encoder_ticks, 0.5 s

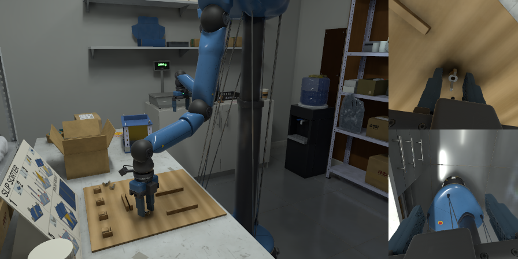R joints 52 -9 121 0 -112 0, 260 -442 188, 0 0 -100, -78 -62 0, 94. L joints 51 8 73 0 -82 93, 330 525 29, 0 0 -100, 58 81 0, 33. Torso joints 774. Base. Camera 146 1368 573, 1 -96 -28, -100 -1 0
2635,1948,3427,2047,770,2047,94,2629,2142,2883,2048,1116,3109,33,774,0,0,2048

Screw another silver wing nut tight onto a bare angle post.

2634,1948,3427,2047,770,2048,94,2629,2147,2860,2048,1136,3109,0,774,0,0,2048
